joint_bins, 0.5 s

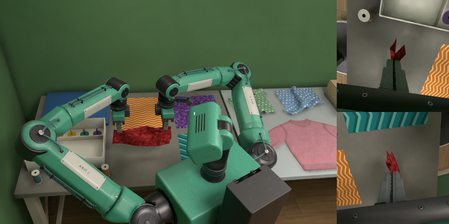R joints 108 27 -79 117 113 -100 27, 420 -52 185, 0 0 -100, -92 40 0, 2. L joints -49 147 68 109 122 -83 -47, 499 122 185, 1 1 -100, 91 -41 1, 2. Torso joints 448. Base. Camera -412 509 1136, 62 -43 -66, -53 -85 5

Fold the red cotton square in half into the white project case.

133 109 130 107 130 124 128 1 134 116 126 121 130 116 110 12 128 128 128 128
